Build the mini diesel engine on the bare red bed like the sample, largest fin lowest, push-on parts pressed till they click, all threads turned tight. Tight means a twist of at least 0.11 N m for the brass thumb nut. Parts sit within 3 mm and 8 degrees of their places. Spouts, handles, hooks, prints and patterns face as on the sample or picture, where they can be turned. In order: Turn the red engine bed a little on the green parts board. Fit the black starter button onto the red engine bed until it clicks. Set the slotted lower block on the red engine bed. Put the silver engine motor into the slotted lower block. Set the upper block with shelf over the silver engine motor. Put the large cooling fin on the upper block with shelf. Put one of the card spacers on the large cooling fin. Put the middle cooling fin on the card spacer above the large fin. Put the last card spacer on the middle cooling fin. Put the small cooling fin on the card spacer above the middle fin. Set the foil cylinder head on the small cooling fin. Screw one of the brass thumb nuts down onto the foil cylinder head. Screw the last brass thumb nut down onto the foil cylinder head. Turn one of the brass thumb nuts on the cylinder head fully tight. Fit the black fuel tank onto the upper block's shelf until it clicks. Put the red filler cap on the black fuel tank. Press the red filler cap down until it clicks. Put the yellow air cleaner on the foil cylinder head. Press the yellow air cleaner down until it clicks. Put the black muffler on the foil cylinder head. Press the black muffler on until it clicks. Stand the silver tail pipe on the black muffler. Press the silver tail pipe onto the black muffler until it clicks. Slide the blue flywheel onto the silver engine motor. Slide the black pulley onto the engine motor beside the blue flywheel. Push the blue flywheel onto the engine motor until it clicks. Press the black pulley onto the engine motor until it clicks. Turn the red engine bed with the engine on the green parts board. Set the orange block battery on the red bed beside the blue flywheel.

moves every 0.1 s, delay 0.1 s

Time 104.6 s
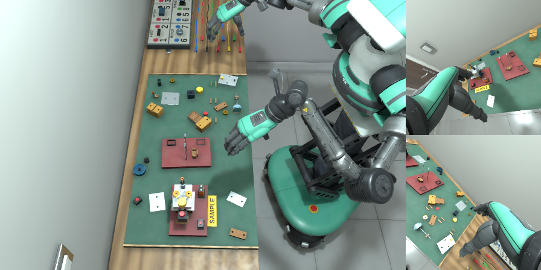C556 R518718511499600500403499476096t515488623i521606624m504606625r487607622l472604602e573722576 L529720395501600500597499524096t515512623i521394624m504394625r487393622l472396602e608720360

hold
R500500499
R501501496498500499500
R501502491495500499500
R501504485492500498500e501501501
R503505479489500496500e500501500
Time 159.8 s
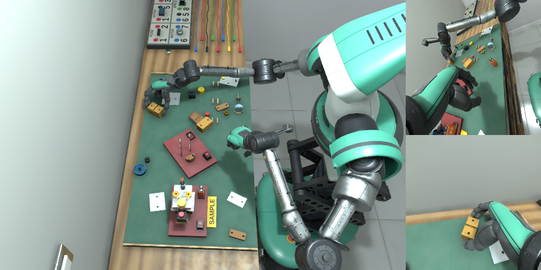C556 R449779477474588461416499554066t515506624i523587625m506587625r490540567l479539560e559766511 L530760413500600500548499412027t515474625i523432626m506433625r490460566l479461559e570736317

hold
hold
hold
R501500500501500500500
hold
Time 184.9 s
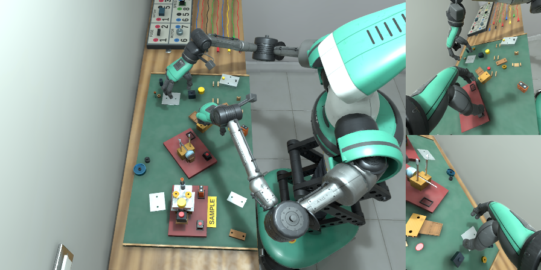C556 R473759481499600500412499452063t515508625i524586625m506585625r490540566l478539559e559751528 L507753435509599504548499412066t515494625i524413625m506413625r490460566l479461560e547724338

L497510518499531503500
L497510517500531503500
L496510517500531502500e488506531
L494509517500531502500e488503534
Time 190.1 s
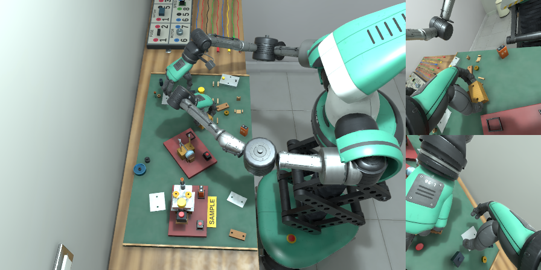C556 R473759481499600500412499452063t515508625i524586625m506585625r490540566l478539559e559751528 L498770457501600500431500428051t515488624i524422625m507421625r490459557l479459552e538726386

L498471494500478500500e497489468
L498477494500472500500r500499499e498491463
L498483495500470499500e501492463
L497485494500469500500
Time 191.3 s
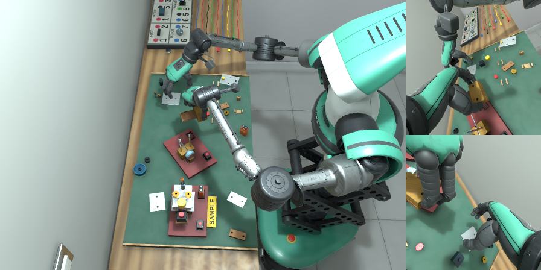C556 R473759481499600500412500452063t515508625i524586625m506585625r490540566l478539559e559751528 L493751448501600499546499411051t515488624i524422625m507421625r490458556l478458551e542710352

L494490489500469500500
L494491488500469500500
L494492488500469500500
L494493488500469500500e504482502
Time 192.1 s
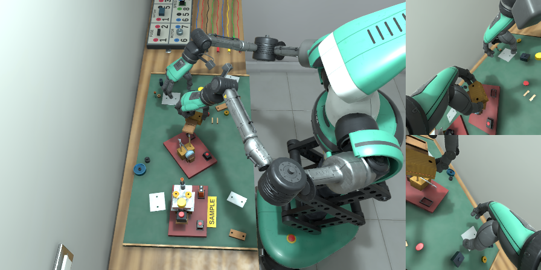C556 R473759481499600500412499452063t515508625i524586625m506585625r490540566l478539559e559751528 L488745438501600500598499479051t515488624i524422625m507421625r490458556l478458551e545698353

L493496487500470500500e499488516
L493496487499469500500
L494495487499469500500
L493497486500469500500
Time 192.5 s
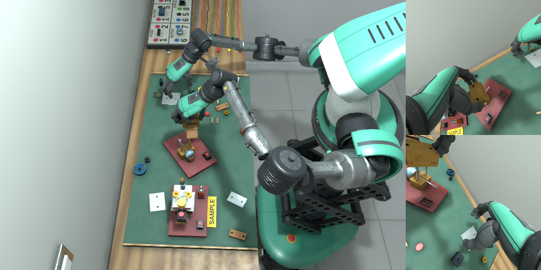C556 R473759481499600500412499452063t515508625i524586625m506585625r490540566l478539559e559751528 L485743432501600500597499522051t515488624i524422625m507421625r490458556l478458551e544694359

L491498483500471500500e500492516
L489500479499475500500e501492512
L491504482499483500500e500497507
L495510489500492500500
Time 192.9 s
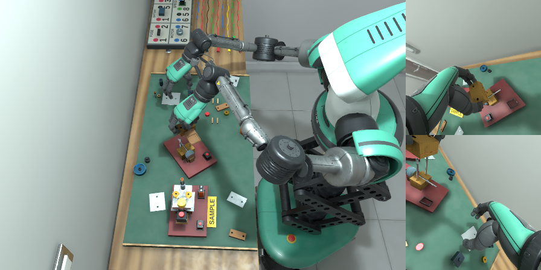C556 R473758481499600500412499452063t515508625i524586625m506585625r490540566l478539559e559751528 L481743425501600500584500555051t515488624i524422625m507421625r490458556l478458551e544692364

L499512495
L499506499
hold
L501500500
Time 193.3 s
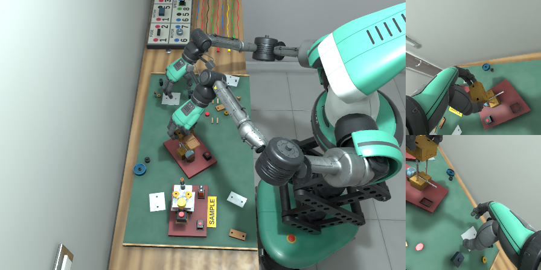C556 R473759481499600500412499452063t515508625i524586625m506585625r490540566l478539559e559751528 L480747424501600500583499556051t515488624i524422625m507421625r490458556l478458551e544694364

hold
hold
hold
L500500500498500499500
L500502501495499497500
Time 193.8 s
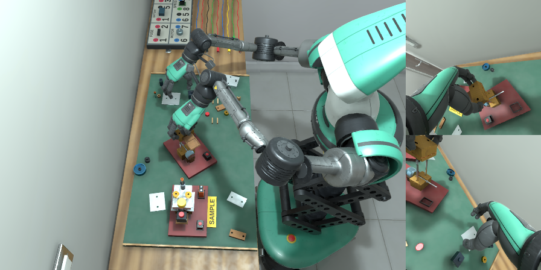C556 R473759481499600500412499452063t515508625i524586625m506585625r490540566l478539559e559751528 L481747423501600499583500556051t515488624i524422625m507421625r490458556l478458551e544694364

L500504501495499496500
L500505501497500498500
L500505500
L500505500
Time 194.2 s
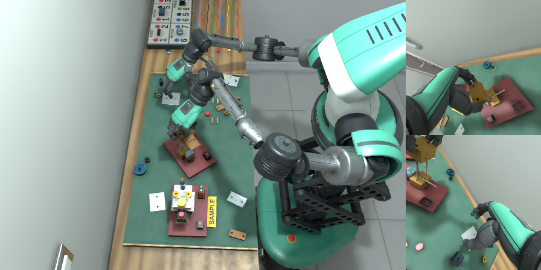C556 R473759481499600500412499452063t515508625i524586625m506585625r490540566l478539559e559751528 L481749424504600494583500556051t515488624i524422625m507421625r490458556l478458551e543694367

L500505500
L500505500
L500505500
L501505500
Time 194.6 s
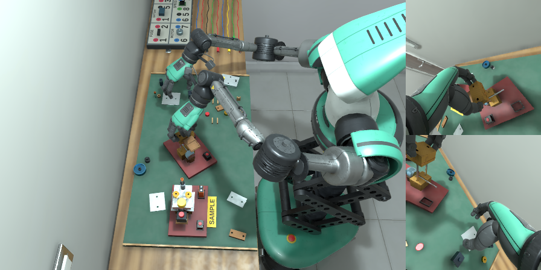C556 R473759481499600500412499452063t515508625i524586625m506585625r490540566l478539559e559751528 L481751424504600494583500556051t515488624i524422625m507421625r490458556l478458551e542696367

L501505500
L500505500
L500504500
hold
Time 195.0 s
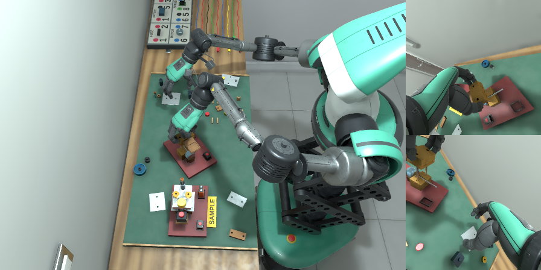C556 R473759481499600500412499452063t515508625i524586625m506585625r490540566l478539559e559751528 L481753424504600494583500556051t515488624i524422625m507421625r490458556l478458551e542696367

hold
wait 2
L500506500
L500513500
L501520500
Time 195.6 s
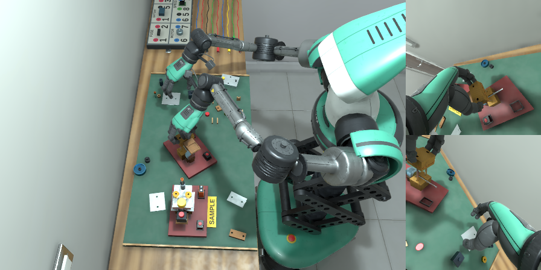C556 R473759481499600500412499452063t515508625i524586625m506585625r490540566l478539559e559751528 L481756424504600494583500556051t515488624i524422625m507421625r490458556l478458551e542698367

L501522499e498506501
L500524499
L500522500
L501517500
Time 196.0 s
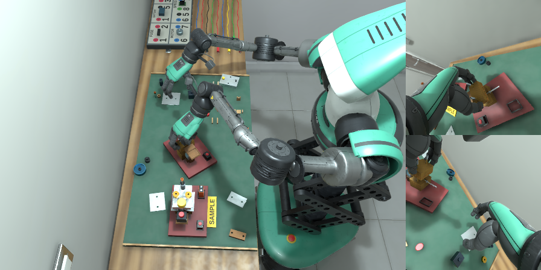C556 R473759481499600500412499452063t515508625i524586625m506585625r490540566l478539559e559751528 L481765424504600494583500556051t516488624i524422625m507421625r490458556l478458551e540701367

L501511500
L500505500
hold
hold
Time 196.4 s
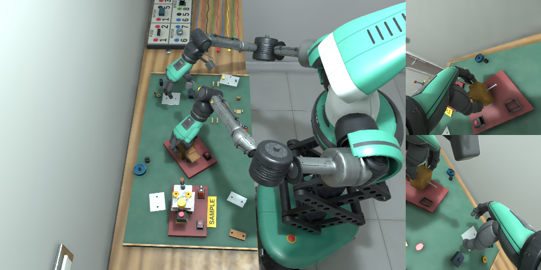C556 R473759481499600500412499452063t515508625i524586625m506585625r490540566l478539559e559751528 L481768424504600494583500556051t516488624i524422625m507422625r490458556l478458551e540702367

hold
Lt501487499i499507499m499506499
Lt500496500i500502500m500502500
Lt500501500i500499500m500499500
Lt500501500
Lt500501500i500498500m500498500
Lt500502500i500497500m500497500
Lt500504500i500494500m500495500r500501501l500501501
Lt500503500r500503503
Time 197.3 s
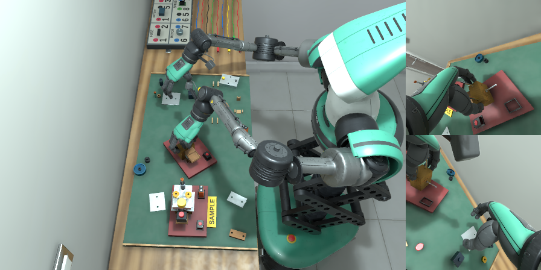C556 R473759481499600500412499452063t515508625i524586625m506585625r490540566l478539559e559751528 L481768424504600494583500556059t515491624i524417625m507417625r490458556l478459551e540703367

Lt500501500m500497500r500501506l500501504
Lr500501505l500501504
Ll501501506
Lr500500502
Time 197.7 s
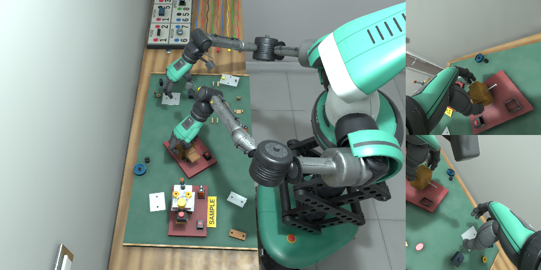C556 R473759481499600500412499452063t515508625i524586625m506585625r490540566l478539559e559751528 L481768424504600494583500556063t515493624i524414625m507415625r490460562l478460556e540703367

Lr500500502l501501504
Lr500500502l500500502
Lr500500502
Lr500500502
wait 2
Rt500498500i499503500m500495499
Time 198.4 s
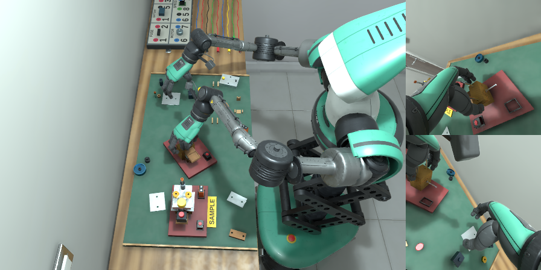C556 R473759481499600500412499452063t515508625i524586625m506585625r490540566l478539559e559751528 L481768424504600494583500556063t515493624i524414625m507415625r490460566l478461560e540702367

Rt500492501i496510501m499479490
Rt500485500i493516500m499465472
Rt500484498i493515498m500466460
Rt500488498m502480462
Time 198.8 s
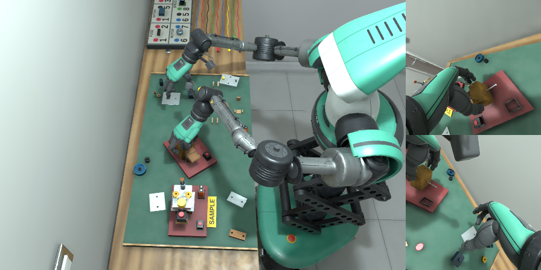C556 R473759481499600500412499452067t515494625i517602625m505550598r490540566l478539559e559751528 L481768424504600494583500556063t515493624i524414625m507415625r490460566l478461560e540702367

hold
Rm500499491
Rm500500497
hold
hold
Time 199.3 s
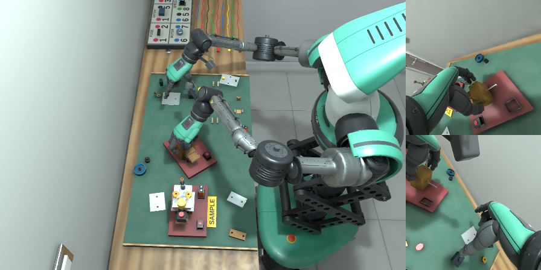C556 R473759481499600500412499452072t515488623i516605624m506544575r490540566l478539559e559751528 L481768424504600494583500556063t515493624i524414625m507415625r490460566l478461560e540702367

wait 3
R500500500t500502501i499497501 L500498500
R496504504500504500500t500512502i499490502 L500491500
R492509508500508500500t500516501i499485500 L502484498
R488515512500516500500t500514499i500488499 L508482491500504500500
R485518514500522500500t500509494i500492494 L514484483500510500500
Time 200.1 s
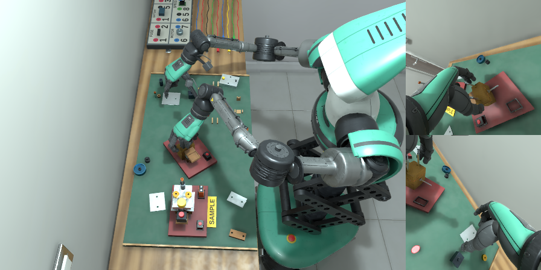C556 R470762484500600500407500463049t515503624i515590625m506544575r490540566l478539559e560752527 L482763423504600494584500555063t515493624i524414625m507415625r490460566l478461560e541700365

R485521514501526500500t500505500i500495500m500500499 L519489476501518500500e515490455
R485521513501526500500t500499501i500499497 L522493473502525500500e521491447
R487524512500523500500t500500497i500500497 L523497473502529500500
R489525510500518500500t501503501i501497499 L523497473502529500500
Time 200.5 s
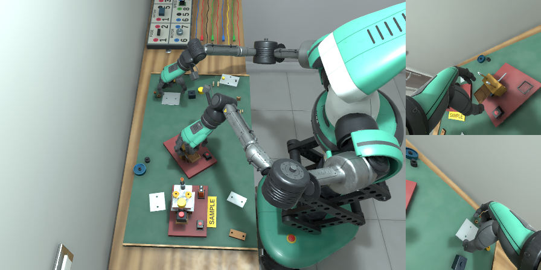C556 R464771489500600500400500497044t515506623i515586621m506544574r490540566l478539559e559754525 L490760412502600495597499526063t515493624i524414625m507415625r490460566l478461560e549697344

R494524506500510500500t500499500i500501499 L523499473502529500500
R498518503t500501499i500499500 L522499473502529500500
R500509501t499500496i500502499 L522500473501530499500
R501503500501500500500i500501499 L522500473501529499500
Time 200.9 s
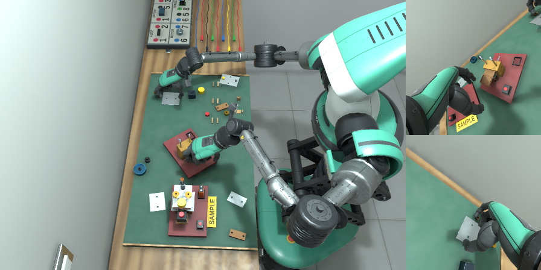C556 R462779491501600500400501506042t515508621i515585620m506544574r490540566l478539559e560757524 L499760402500600497599499484063t515493624i524414625m507415625r490460566l478461560e563703323

L522501472501529499500
L522501472502526499500
R500499500 L519500477501518499500
L514500483500510499500
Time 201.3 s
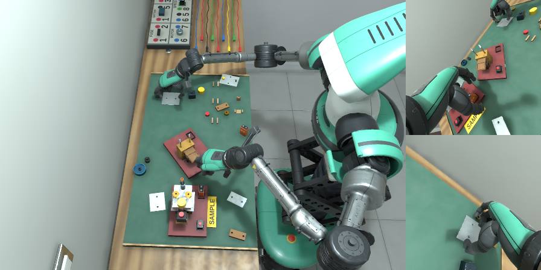C556 R463779491501600501400501506043t515507619i515586620m506544574r490540566l478539559e560757524 L508760391500600500587499451063t515493624i524414625m507415625r490460566l478461560e580711311

L507500492
L502500497
hold
hold
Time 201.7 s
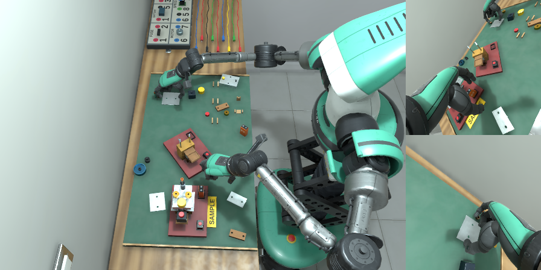C556 R463779491501600501400501506043t515507619i515586620m506544574r490540566l478539559e560757524 L510760389501600499585499448063t515493624i524414625m507415625r490460566l478461560e582712309

R500506501
R500513501
R500517501
R500515501
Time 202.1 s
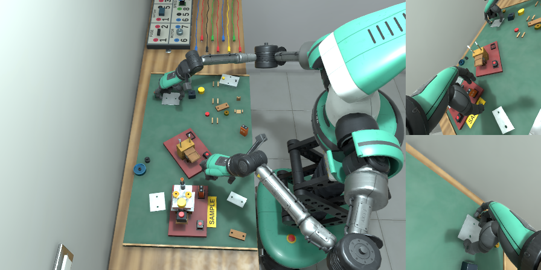C556 R462783491501600501400501506043t515507619i515586620m506544574r490540566l478539559e561758524 L510760389501600499586499448063t515493624i524414625m507415625r490460566l478461560e582712309

R500510501
hold
hold
Rt501500500
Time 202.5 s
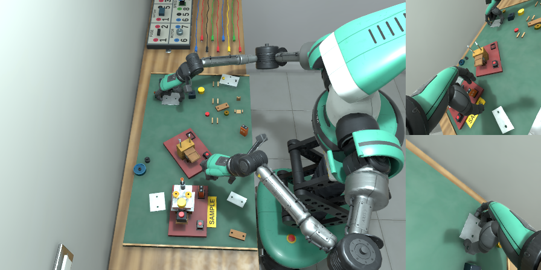C556 R462785491500600501400500506043t515507619i515586619m506544574r490540566l478539559e562759524 L510760389501600499586499448063t515493624i524414625m507415625r490460566l478461560e582712309

Rt501502497i500497496
Rt501505495i500497498
R500504500t500505500i500495500m500500499r500500499l501500499
Rt500507499i500493499m500500497r500500497l501500497
Rt500507500i501492499
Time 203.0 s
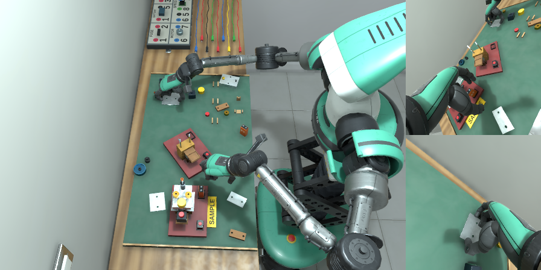C556 R462785491500600501400500506039t515510617i515583617m506544573r490540565l479539558e562759524 L510760389501600499586499448063t515493624i524414625m507415625r490460566l478461560e582712309

Rt500508498i501492498m500500497r500500497
Rt501508499m500500497r500500497l501500498
hold
Rm500500497r500500497l500500498
hold
Rm500500497r500501497l500500498
hold
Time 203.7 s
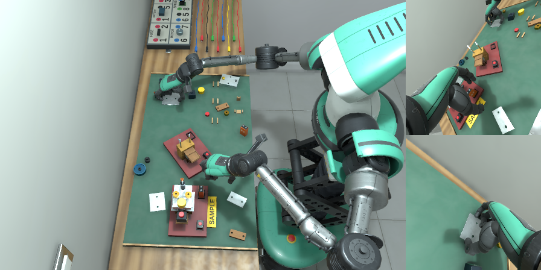C556 R462785491500600501400500506039t515509616i515583616m506544566r490540559l479540553e562759524 L510760389501600499586499448063t515493624i524414625m507415625r490460566l478461560e582712309

Rm500500497r500501498l500501498
hold
R500502495
R500502490m500501499r500501499l500501499
R500501487
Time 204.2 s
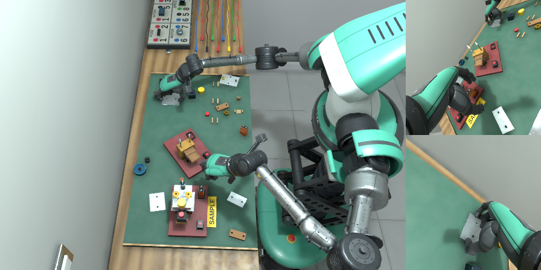C556 R462785490501600501400500506039t515509616i515583616m506544564r490541557l478541552e561759523 L510760389501600499586499448063t515493624i524414625m507415625r490460566l478461560e582712309

R500501487
R500501491i501493499r499501499 L500500500
hold
hold
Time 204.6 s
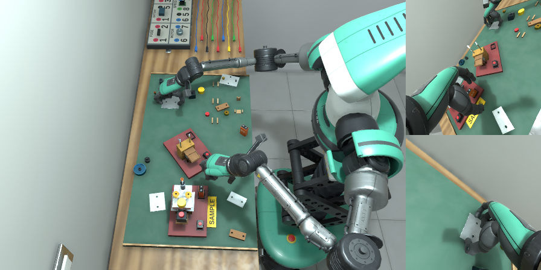C556 R462785487501600501400501506040t515510616i515583616m506545563r490542556l478541551e560759521 L510760389501600499586499448063t515493624i524414625m507415625r490460566l478461560e582712309

hold
Rt500504500i500496500
Rt500499500i500499500
R500500500t500499502i500501502
Rt500498503i500502503
Rt500498504i500503504
hold
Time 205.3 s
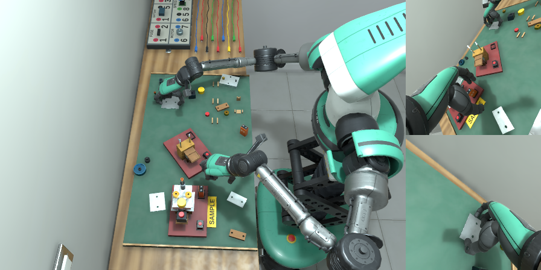C556 R462785486501600501400501506041t515509618i514586619m506545563r490542556l478541551e560759521 L510760389501600499586499448063t515493624i524414625m507415625r490460566l478461560e582712309

Rt500498502
R501501500t500497501
R500499500e499498504
R500496500t500497500 Le501499500
